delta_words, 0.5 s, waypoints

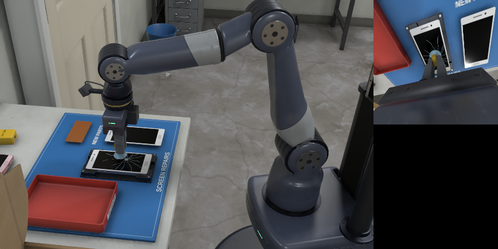R -146 681 876, 0 100 0, 11 0 99, 9. Base. Camera 751, 1 57 82, 100 -2 0

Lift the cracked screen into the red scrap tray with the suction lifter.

R left 1 down 17 near 5 tipaway 0 close 9 B500500500
